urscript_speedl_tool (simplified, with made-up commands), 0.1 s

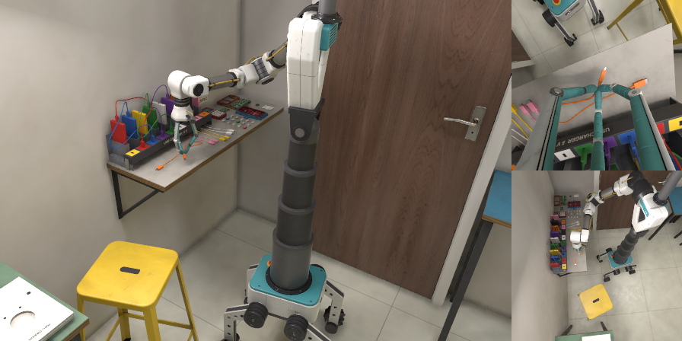R -259 867 1559, -1 100 0, -99 -1 -12, 1, tips 0 -6 200, 6 5 200, -2 6 199. Base. Camera 1737, 2 52 85, 100 -4 0

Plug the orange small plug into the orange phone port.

speedl(in_tool([0.053, 0.004, 0.052, 0.05, 0.00, -0.02]), a=5)
rq_move(255)
set_thumb([0.000, 0.000, 0.000])
set_index([0.000, 0.000, 0.000])
set_middle([0.000, 0.000, 0.000])
set_base([0.000, 0.000, 0.00])
